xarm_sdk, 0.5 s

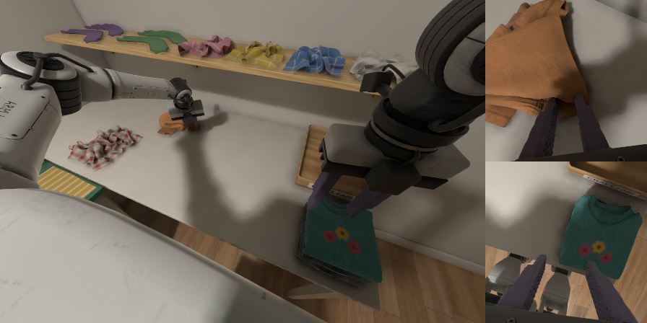R 335 -70 992, 0 0 -100, 20 -98 0, 61. L 626 512 799, 35 30 -89, 66 -75 1, 27. Base. Head 24 49. Camera 141 31 1280, 60 27 -76, 41 -91 0
right.set_servo_cartesian([335.2, -69.7, 991.8, 179.9, 0.0, 11.5])
right.set_gripper_position(403)
left.set_servo_cartesian([625.6, 511.7, 798.7, 179.6, -27.2, 41.8])
left.set_gripper_position(180)
base.move(0.0, 0.0, 0.0)
head.move(24.0, 49.3)

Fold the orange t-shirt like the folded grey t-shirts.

right.set_servo_cartesian([335.4, -69.4, 991.9, 179.9, 0.0, 11.5])
left.set_servo_cartesian([604.9, 499.2, 795.8, 180.3, -25.0, 41.5])
